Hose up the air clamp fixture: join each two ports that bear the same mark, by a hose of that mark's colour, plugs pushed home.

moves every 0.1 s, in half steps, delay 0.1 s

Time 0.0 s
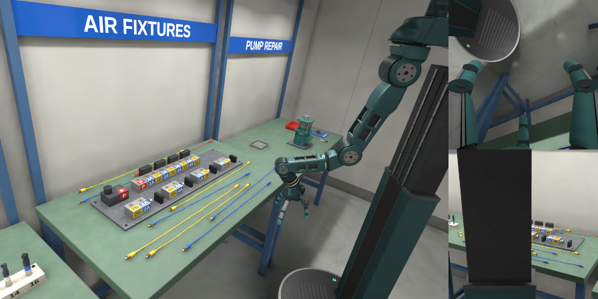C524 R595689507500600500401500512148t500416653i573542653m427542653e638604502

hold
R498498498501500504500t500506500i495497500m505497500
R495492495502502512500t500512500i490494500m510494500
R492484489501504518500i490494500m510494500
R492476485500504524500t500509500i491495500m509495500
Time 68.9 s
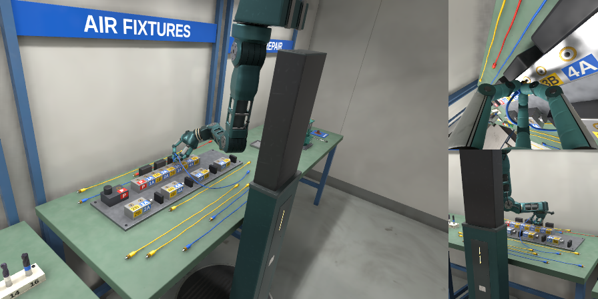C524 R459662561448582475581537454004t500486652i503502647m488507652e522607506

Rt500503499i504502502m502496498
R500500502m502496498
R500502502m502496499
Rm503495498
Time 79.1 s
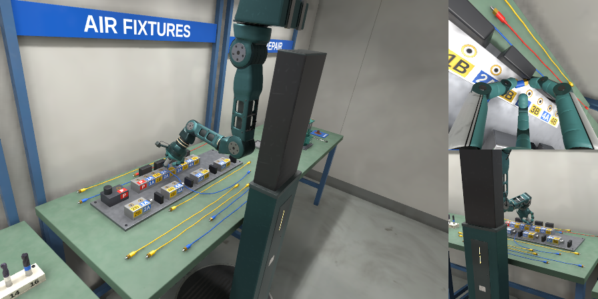C524 R452664553465582546545472585026t500478653i518511653m481511653e529607497

R504494499
R498480498
R499462496
R505456491
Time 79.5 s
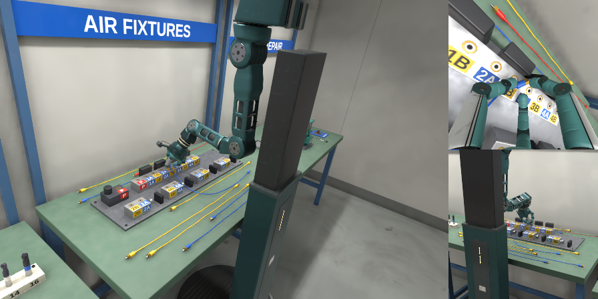C524 R453662552466582546545472585027t500478653i518511653m481511653e530607496

R507468491
hold
hold
hold
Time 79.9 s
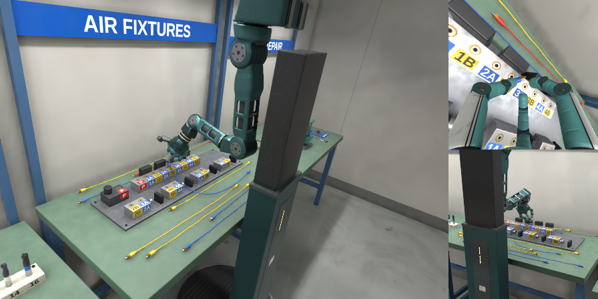C524 R454656551465582546545471585027t500478653i518511653m481511653e531607496

hold
hold
hold
R494478501504504501500
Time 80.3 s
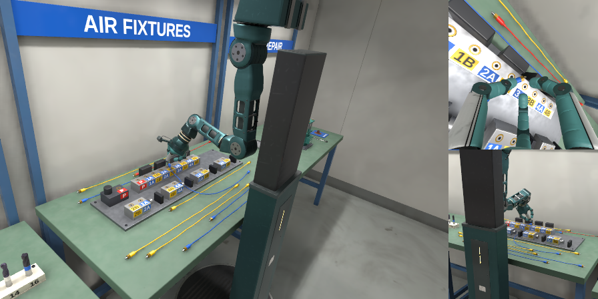C524 R454656551465582546545471585027t500478653i518511653m481511653e531607496

R486454502510510503500
R476434502521520503500
R468426501529530506500
R465426499530530510500
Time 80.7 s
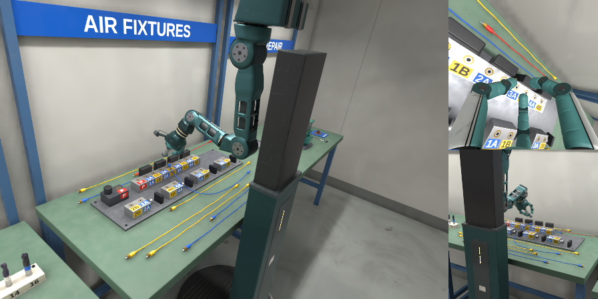C524 R450646552470576557554464576027t500478653i518511653m481511653e532607496

R470434500526526512500t500501500
R478452501522520511500
R486468500515514508500
R494482501509508505500
